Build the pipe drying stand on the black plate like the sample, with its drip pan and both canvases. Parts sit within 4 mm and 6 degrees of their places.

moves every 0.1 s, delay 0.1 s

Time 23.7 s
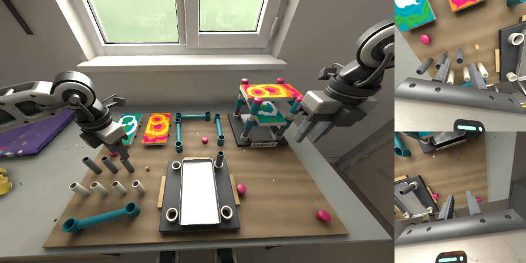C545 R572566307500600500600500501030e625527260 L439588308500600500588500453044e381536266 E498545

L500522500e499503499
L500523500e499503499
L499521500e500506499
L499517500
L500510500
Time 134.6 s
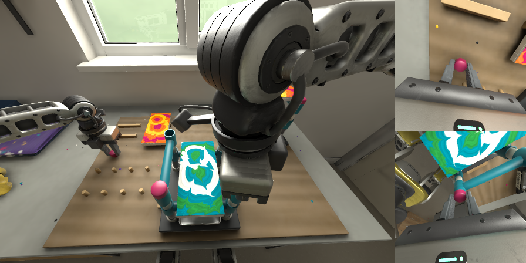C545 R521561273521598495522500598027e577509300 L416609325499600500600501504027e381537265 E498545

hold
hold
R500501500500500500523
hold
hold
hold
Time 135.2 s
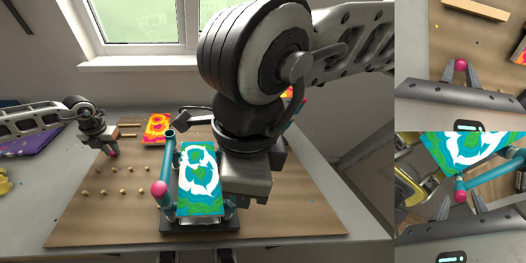C545 R521561273521598495522500598050e577509300 L416609325499600500600501504027e381537265 E498545

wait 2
R500492500 L501491500
R501483501 L503479499
R506476504e510488492 L511468497
R513475508500502500500e519489489 L522462495
R522485514502511502500e532498485 L532463492
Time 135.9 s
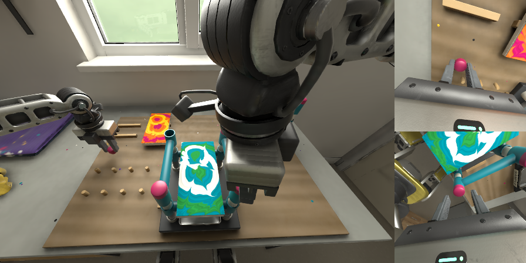C545 R523553274520598495522500597050e582504297 L420598324500600501600500504027e381533265 E498545

R529497519503521503500e543507481 L538466490
R535505522503524504500 L540467489
R538507525504524504500 L541467490e513486518
R540508526504524503500 L541468490e515484519
R541508527503524503500 L540468490e518484520
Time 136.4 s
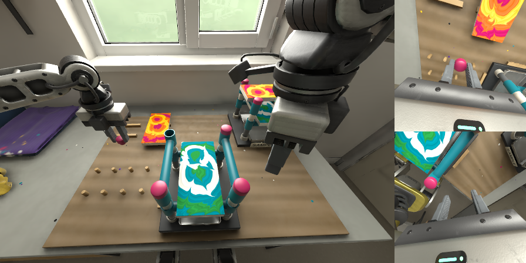C545 R541553286511599495558498581050e608512283 L441579319499600501600501504027e387525274 E498545

R541508527504524503500 L540468489e520483520
R541508527504523503500 L541468489
R540508527504523503500 L541468490
R539509527504523503500 L540468490
R532512522503520503500 L539468490
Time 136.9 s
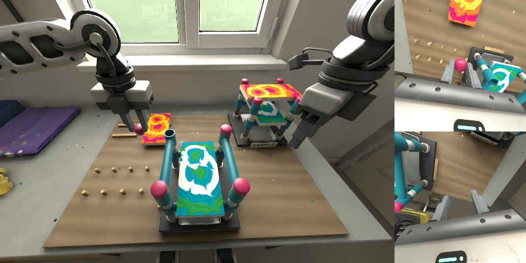C545 R563557301503600498588499547050e622522265 L464561313499600500600501504027e400515285 E498545

R523516515502514502500 L538471490
R512519509502507501500 L532481492
R505518504501502500500 L524494494500499499500
R501510501 L513507497
R499503500 L505515499e502503502
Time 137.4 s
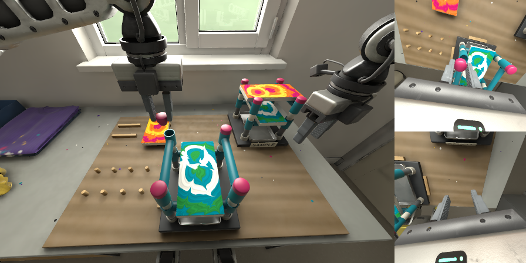C545 R573566307500600500595500530050e625526260 L481551309500600500600500505027e412510291 E498545

L501512500
hold
L500500500
hold
hold
L501504499
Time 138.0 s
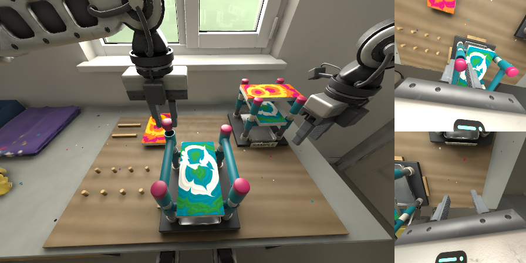C545 R572566307500600500595500530050e625526260 L481555309500600500600500505027e412511291 E498545

L501509499
L501510499499501500500
L500509500
L500510500500500500500
L500510500
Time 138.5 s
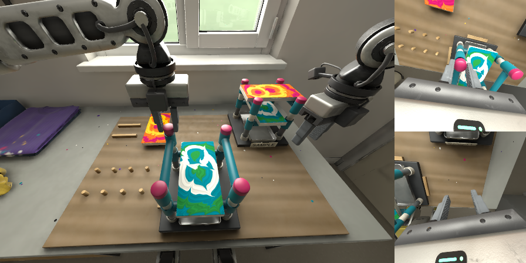C545 R572566307500600500595500530050e625526260 L482560308500600499600500504027e412513292 E498545

L500506500
hold
hold
L500502500500500500523
hold
hold
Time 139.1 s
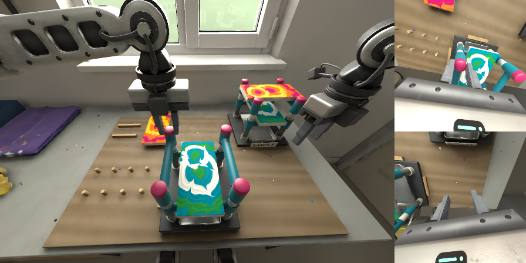C545 R572566307500600500595500530050e625526260 L482562308500600500600500504050e412514292 E498545

hold
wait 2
L500491500
L499482501
L497478506
L494481512
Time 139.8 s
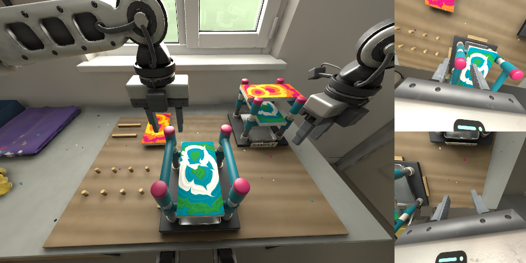C545 R572566307500600500595500530050e625526260 L481557309500600500600500504050e412511292 E498545

L489495521
L484509530500500500540
L480519536500500500540
L479523539500500500540
L480525539501500500522
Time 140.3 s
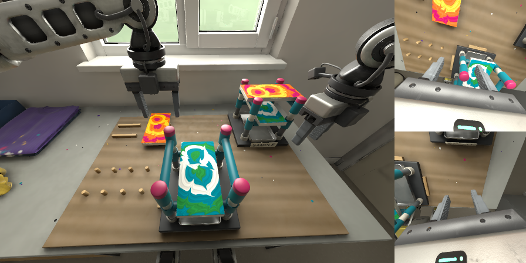C545 R572566307500600500595500530050e625526260 L473559324500600499600500504098e410516292 E498545

L480525539e500510502
L479524540
L479524540
L479525539
L480525538
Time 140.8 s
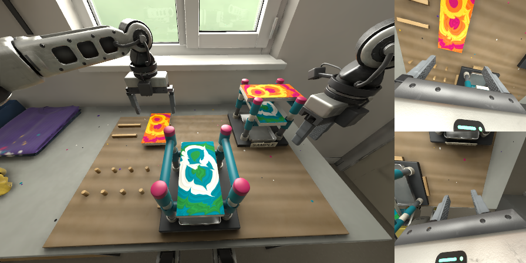C545 R572566307500600500595500530050e625526260 L462573346500600500600500504110e413523294 E498545

L484527533
L487531527
L491534519
L494534512
L498529506
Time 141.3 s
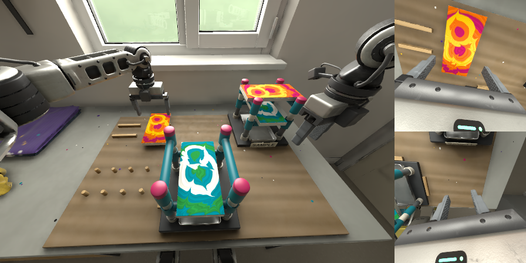C545 R572566307500600500595500530050e625526260 L453589360500600500600500504110e419532297 E498545

L500522503
L500512501
hold
hold
hold
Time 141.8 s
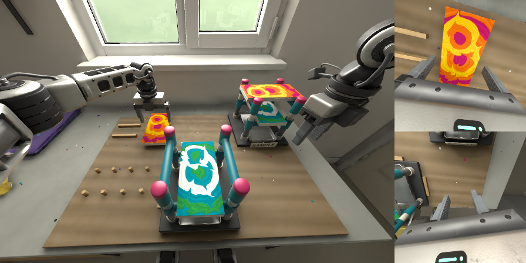C545 R572566307500600500595500530050e625526260 L453597362500600500600500504110e420535298 E498545

hold
L500507500
L500515500
L501519499
L501519499
L500518499
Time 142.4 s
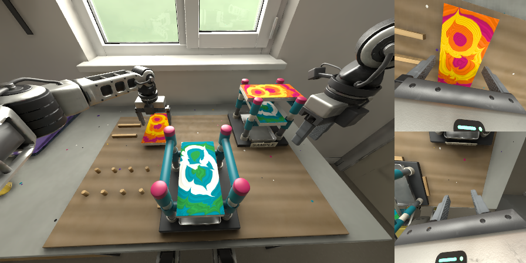C545 R572566307500600500595500530050e625526260 L453604361500600500600500504110e421539298 E498545

L500514500
L500508500
hold
hold
L500500500500500500486
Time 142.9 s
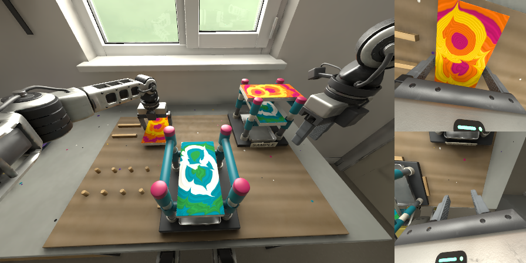C545 R572566307500600500595500530050e625526260 L453609361500600500600500504110e422540298 E498545

hold
hold
hold
hold
hold
L500491500
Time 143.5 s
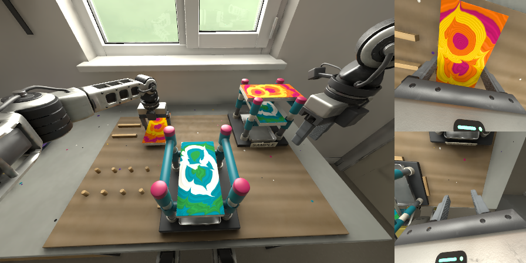C545 R572566307500600500595500530050e625526260 L453609361500600500600500504097e422540298 E498545

L500479500
L500465500
L501455499
L503449495
L506448491499499500500
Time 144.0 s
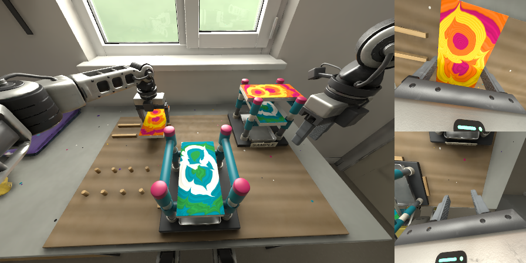C545 R572566307500600500595500530050e625526260 L454592361500600500600500504096e419531297 E498545

L510450486499495500500
L513452480500489500500
L516456474500480500500
L520461471499473500500
L521467469499473500500e496479494
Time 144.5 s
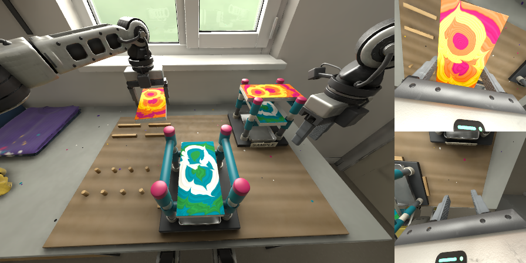C545 R572566307500600500595500530050e625526260 L461565350500600500596500527097e415519295 E498545

L522471467500475500500
L524474464500474500500
L526475461499473500500
L528478460499473500500
L529482459500473499500
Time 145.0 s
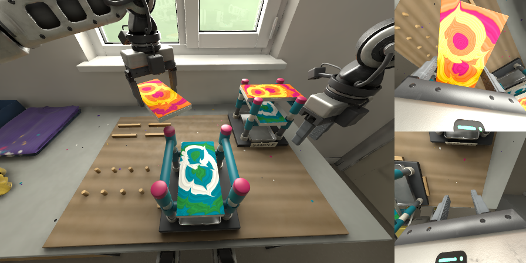C545 R572566307500600500595500530050e625526260 L474550330500600500571500570097e415508292 E498545

L529485457500473499500
L529489456499473500500
L530493456499473500500e514480497
L530496456499473500500
L527501460500472500500
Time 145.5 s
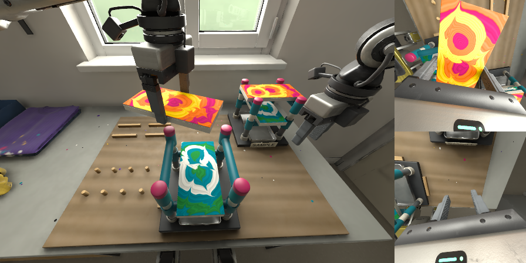C545 R572566307500600500595500530050e625526260 L490543306500600500527500596097e422498291 E498545

L524508466500472499500
L518520474499482499500
L512530481
L507530490
L503523497500500500500
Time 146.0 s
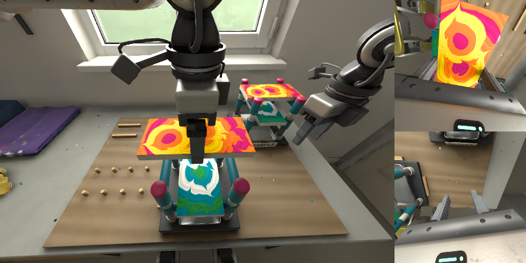C545 R572566307500600500595500530050e625526260 L501553291500600500496500600097e429498293 E498545

L501512500
L500504500
hold
hold
hold
L500504500
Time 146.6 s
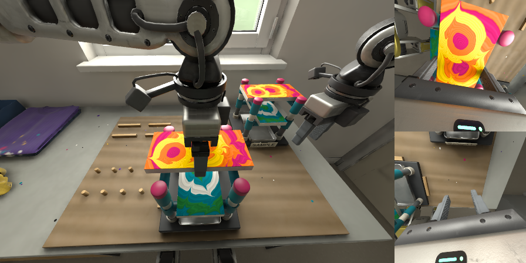C545 R572566307500600500595500530050e625526260 L501558291500600500496500600097e429499293 E498545

L501508500
L501510500
L500510500
L499511500
L500510500e502500500
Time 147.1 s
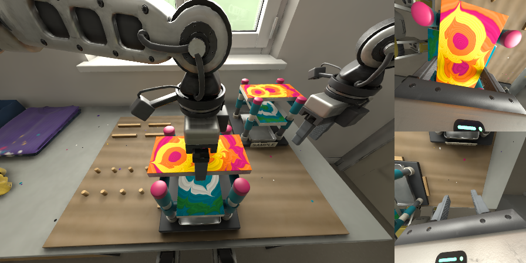C545 R572566307500600500595500530050e625526260 L501563291500600500496500600097e430502295 E498545

L500506500e502497499
Le501500500
hold
hold
L500501500500499501513
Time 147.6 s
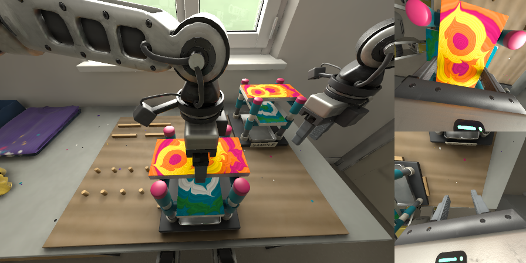C545 R572566307500600500595500530050e625526260 L501565291500600500496500600097e430502294 E498545

hold
L500500500500500500500
hold
hold
hold
L500491500
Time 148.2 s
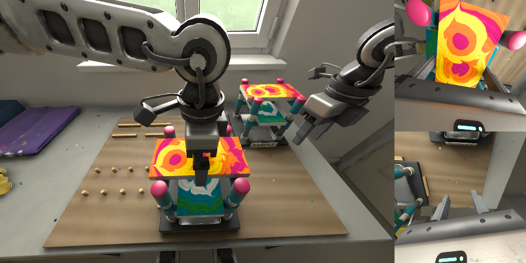C545 R572566307500600500595500530050e625526260 L501565291499600500495500600110e430501294 E498545

L498480500
L489470499
L478466498
L463472496
L452480495
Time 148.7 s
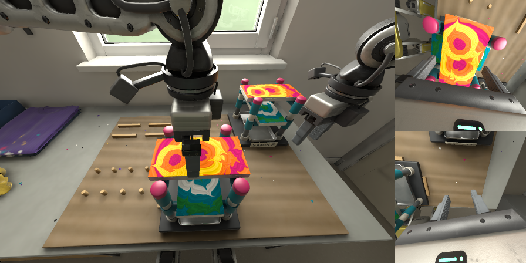C545 R572566307500600500595500530050e625526260 L494551290500600500495500600110e419497289 E498545

L448484495
L449486496e452505472
L455493496500500500500
L464501496
L478510498
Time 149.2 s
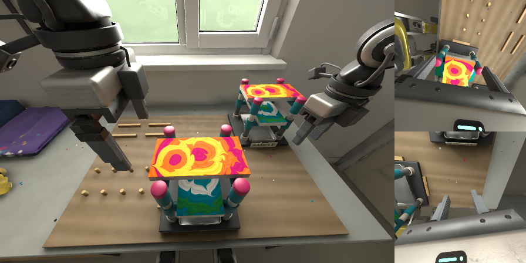C545 R572566307500600500595500530050e625526260 L468545288501600501495500600110e396501275 E498545

L491516500
L498512500
hold
hold
hold
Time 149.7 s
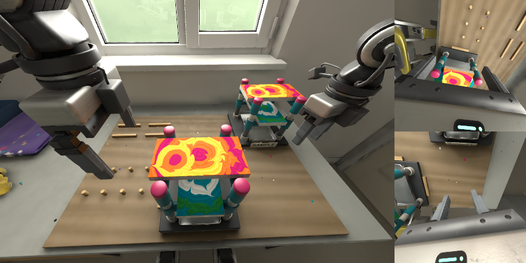C545 R572566307500600500595500530050e625526260 L464550287500600500495500600110e393504274 E498545

hold
hold
hold
hold
hold
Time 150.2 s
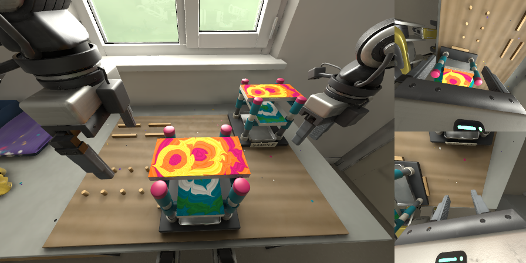C545 R572566307500600500595500530050e625526260 L464549287500600500495500600110e393504274 E498545

hold
hold
hold
hold
hold
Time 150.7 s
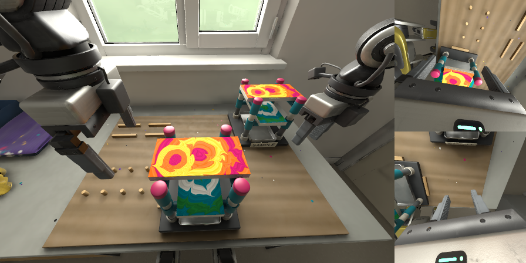C545 R572566307500600500595500530050e625526260 L464549287500600500495500600110e393504274 E498545

done
